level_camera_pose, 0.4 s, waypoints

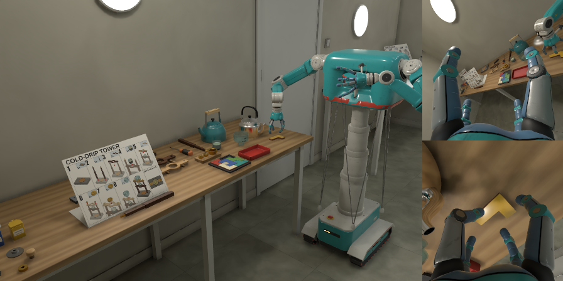R 387 804 2242, 1 100 2, 62 1 -78, 43, tips 0 -28 124, 58 0 123, 0 29 123, -58 0 123. L 629 418 1843, -93 14 34, 34 1 94, 126, tips 0 73 123, 73 0 123, 0 -73 123, -73 0 123. Base. Camera 864, -2 36 93, 100 4 0
R597701811501600502562501422043t500500500i500500500m500500500r500500500 L657605711407514534534501594126t500500500i500500500m500500500r500500500 B500500500

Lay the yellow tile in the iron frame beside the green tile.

R595712811500600502562501421043
